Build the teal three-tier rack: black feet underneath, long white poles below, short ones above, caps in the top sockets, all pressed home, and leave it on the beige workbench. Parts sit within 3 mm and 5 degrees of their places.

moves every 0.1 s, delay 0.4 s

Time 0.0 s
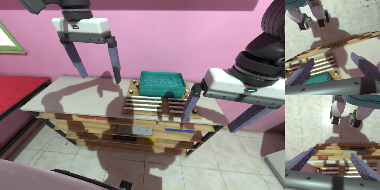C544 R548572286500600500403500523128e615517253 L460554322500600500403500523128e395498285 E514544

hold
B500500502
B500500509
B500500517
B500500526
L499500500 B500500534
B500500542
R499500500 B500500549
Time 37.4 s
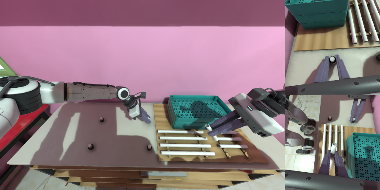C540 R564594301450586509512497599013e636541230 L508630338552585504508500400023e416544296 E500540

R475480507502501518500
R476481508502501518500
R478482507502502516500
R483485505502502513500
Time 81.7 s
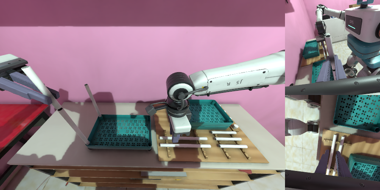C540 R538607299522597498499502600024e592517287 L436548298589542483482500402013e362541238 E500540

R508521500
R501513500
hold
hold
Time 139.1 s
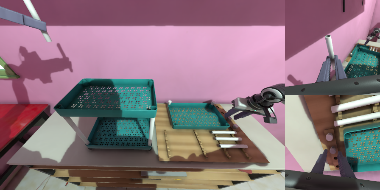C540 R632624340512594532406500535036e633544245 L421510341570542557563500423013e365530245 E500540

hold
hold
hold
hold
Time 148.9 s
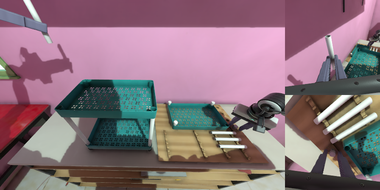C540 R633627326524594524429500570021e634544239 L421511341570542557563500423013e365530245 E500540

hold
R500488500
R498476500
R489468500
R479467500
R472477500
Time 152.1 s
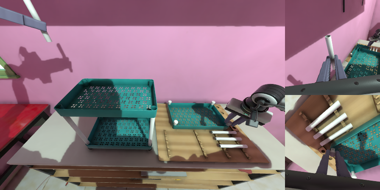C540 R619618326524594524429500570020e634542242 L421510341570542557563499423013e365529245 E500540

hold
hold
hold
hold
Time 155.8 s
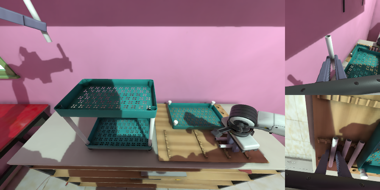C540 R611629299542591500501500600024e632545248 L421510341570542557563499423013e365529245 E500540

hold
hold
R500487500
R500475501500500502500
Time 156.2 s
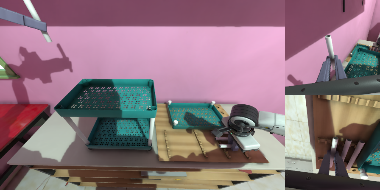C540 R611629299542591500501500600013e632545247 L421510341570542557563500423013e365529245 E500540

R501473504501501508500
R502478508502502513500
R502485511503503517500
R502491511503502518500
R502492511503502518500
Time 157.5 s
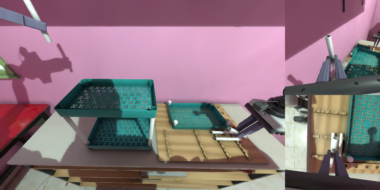C540 R612611309486599507510495599013e636542230 L421510341570542557563500423013e365529245 E500540

R502489511502503518500
R502488510503503517500
R502488511503502517500
R502488511503502518500
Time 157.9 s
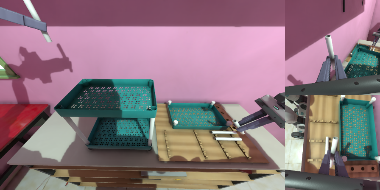C540 R613607313459591512515494599013e636542231 L421510341570542557563500423013e365529245 E500540

R503489511503503518500
R504488511503503518500
R503487511502502518500
R503488511502502518500e493506528
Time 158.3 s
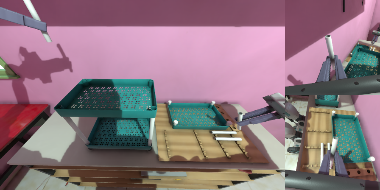C540 R614602318437576517520495598013e635543236 L421510341570542557563500423013e365529245 E500540

R503490510502502516500
R503500507502502511500
R501512503501501506500
R500511501
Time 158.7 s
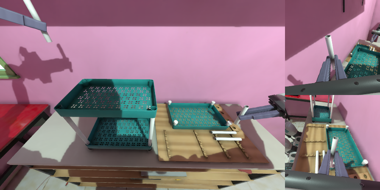C540 R615596323419554522525498597013e632546246 L421510341570542557563500423013e365529245 E500540

R500504501
hold
hold
R500503500
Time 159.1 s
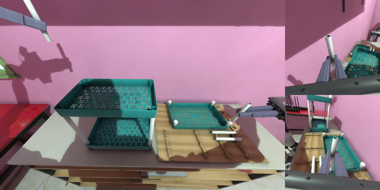C540 R616598326412541525527499596013e630550253 L421510341570542557563500423013e365529245 E500540

R499505500
R499504500
R500503500
R500505500
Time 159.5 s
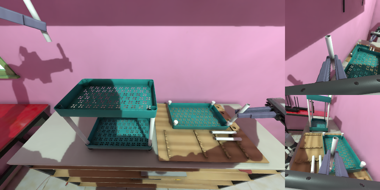C540 R616598326413542525527499596013e630550253 L421510341570542557563500423013e365529245 E500540

R500506500
R500508499499500499500
R500510499
R500511499498500498500
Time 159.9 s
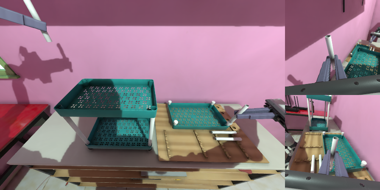C540 R616600326412542525527499596013e629551253 L421510341570542557563500423013e365529245 E500540

R500513499
R501513499
R501513498498499498500
R501513498497499497500
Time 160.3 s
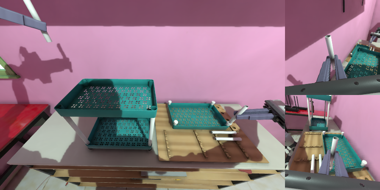C540 R616601326412541525527499596013e629552254 L421510341570542557563500423013e365529245 E500540

R501515498497500497500
R501516498497500497500
R501516497
hold
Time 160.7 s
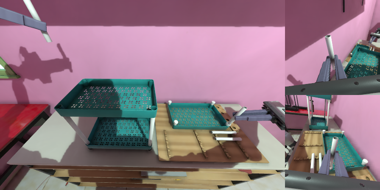C540 R616603326413542525527499596013e629553255 L421510341570542557563500423013e365529245 E500540

hold
R501513498497500497500
R501509498498500498500
R501505499499500499500
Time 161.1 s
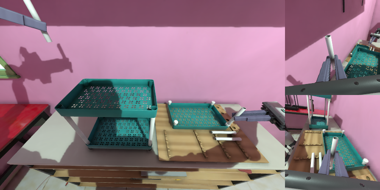C540 R617604326413542525527499596013e629553255 L421510341571542557563500423013e366529245 E500540

R501499500500500500500
R501490502
R500480507500502500500
R500481522500508500500
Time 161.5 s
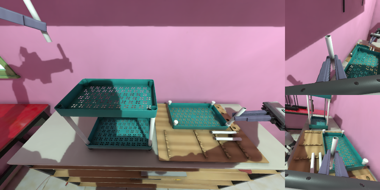C540 R616603326413542526528499596013e629553254 L421510341570542557563499423013e365529245 E500540

R501488537500514500500
R500493545500516501500
R501495546500517501500
R502495546500517500500
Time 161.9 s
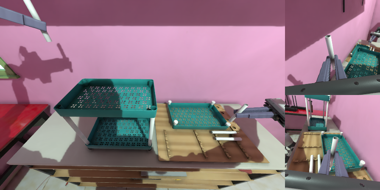C540 R617597330414542530533499595013e630550253 L421510341570542557563500423013e365529245 E500540

R502495546501517500500e498494505
R502496544501516500500
R503499539500515500500
R502508526500510500500
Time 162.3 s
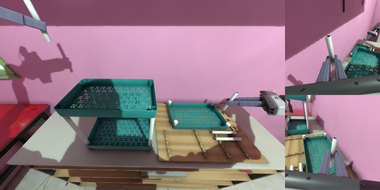C540 R617594350424541550555500584013e629550255 L421510341570542557563500423013e365529245 E500540

R501515512500505500500
R501511503
R500504500
hold
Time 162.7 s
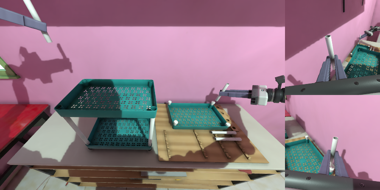C540 R617595366435541564570500571013e627549259 L421511341570542557563499423013e365529245 E500540

hold
R499503500
R498505500
R499505500
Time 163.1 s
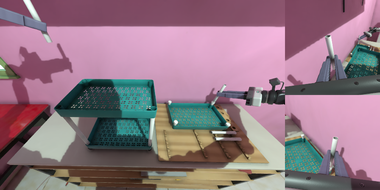C540 R617598367436541565571500570013e626551259 L421511341570542557563499423013e365529245 E500540

R500504500
R500505499
R500507499
R500509499499500499500
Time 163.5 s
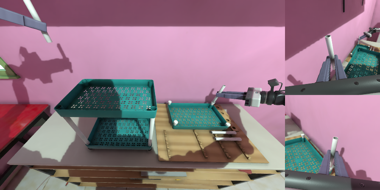C540 R617600367436541565571500570013e626551259 L421511341570542557563500423013e365529245 E500540

R500512499498500498500
R500515499497500498500
R501517498
R501518498497499498500
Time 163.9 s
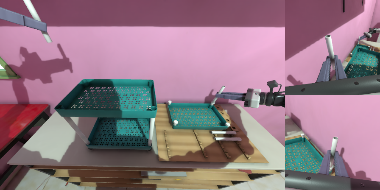C540 R617600367436540566572499570013e626552260 L421511341570542557563500423013e365529245 E500540

R501517497496499498500
R501517497
R501519496496500497500
R501520496
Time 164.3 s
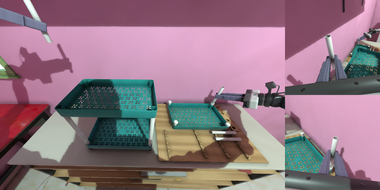C540 R617603367436541565571499570013e626553261 L421511341570542557563500423013e365529245 E500540

R501521496495499497500
R501522496
hold
hold
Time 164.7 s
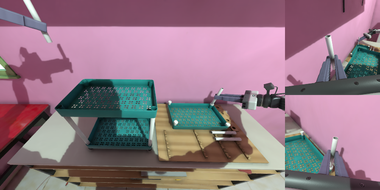C540 R617604368437541566572499570013e626554261 L421511341571542557563500423013e366530245 E500540

R501517497496500497500
R501512498497500498500
R500506499499500499500
R500500500500500500500
R497489500500499500500
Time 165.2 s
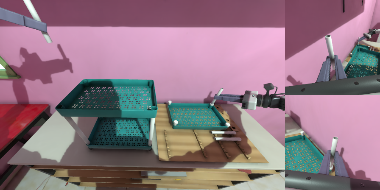C540 R617604368437541565572499570013e626554261 L421511341571542557563500423013e366530245 E500540

R490479500
R473482500500497500500
R456491500500495500500
R448496501500494500500e503493496
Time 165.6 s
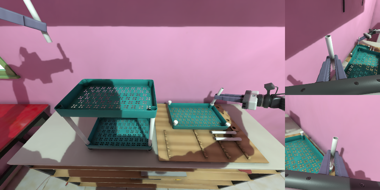C540 R617603367437541566572499570013e626553259 L421510341570542557563499423013e365529245 E500540

R446495501500494501500e500492500
R446496500500495501500
R447497500500495500500
R447497500500494500500
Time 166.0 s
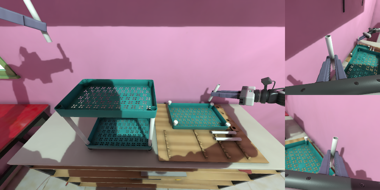C540 R602597367433541562568499573013e629548256 L421510341570542557563500423013e365530245 E500540

R446496501500494500500
R446497501500494500500
R447497500500494500500
R449497500500495500500e490495517
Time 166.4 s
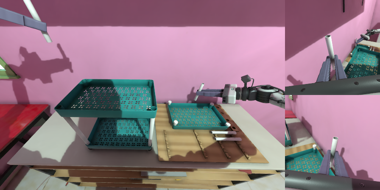C540 R579595368428541557562499579013e628547258 L421511341570542557563500423013e365529245 E500540

R454499500500496500500
R469508500500497501500
R486515500500498501500
R496512500
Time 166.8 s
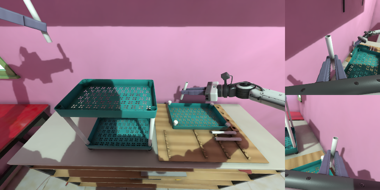C540 R554594368424541550554499584013e623546265 L421510341570542557563500423013e365529245 E500540

hold
hold
hold
hold
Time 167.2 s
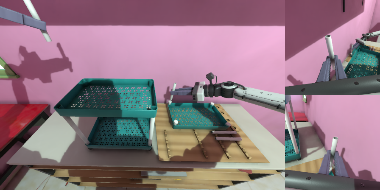C540 R543597368421541546551500586013e620548269 L421510341570542557563500423013e365529245 E500540

hold
R500502500
R500504500499500500500
R500505500
R500504500
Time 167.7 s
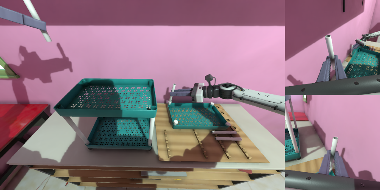C540 R543597368421541547551500586013e621548269 L421510341570542557563500423013e365529245 E500540

R500505499
R500507499499500499500
R500509499
R501512498
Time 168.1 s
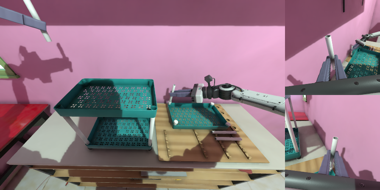C540 R543599368421541546551501586013e620549269 L421510341570542557563499423013e365529245 E500540

R501515498498500498500
R501517498
R501519497497499497500
R501521497
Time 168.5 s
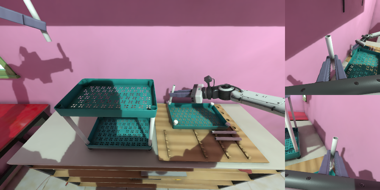C540 R543600368421541547551500586013e620550269 L421510341570542557563500423013e365529245 E500540

R501522497
R502522496496500497500
R502523496496500496500
R502524495
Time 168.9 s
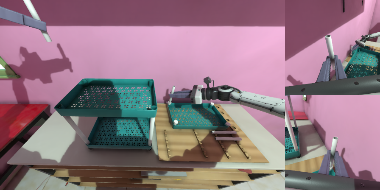C540 R543602368422541546551500586013e620550270 L421510341570542557563500423013e365529245 E500540

R502522495
hold
hold
R502517496497499497500
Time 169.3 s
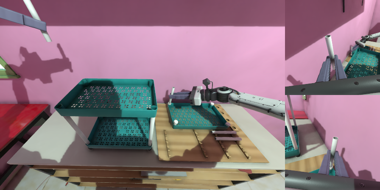C540 R543603368422541547551500586013e620551270 L421510341570542557563500423013e365529246 E500540

R501512498498500498500
R501506499499500499500
R500499499
R500488496500499499500
R500478489500498500500
R499481471500494500500e513484483
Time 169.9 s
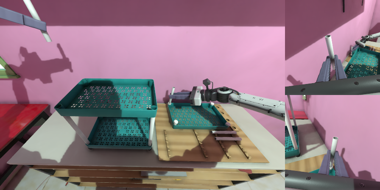C540 R543603368422541547551500586013e620552269 L421510341570542557563500423013e365529245 E500540

R499489453500491500500
R499492445500489501500
R499494443500489501500
R498495444499489500500
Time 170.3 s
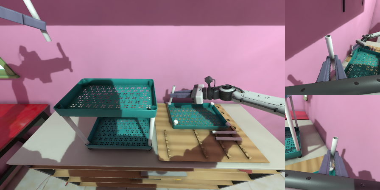C540 R543597364421542545549500587013e623546265 L421510341570542557563499422013e365529245 E500540

R498497449499489500500
R499506465500492500500
R500514482500496500500
R500512493
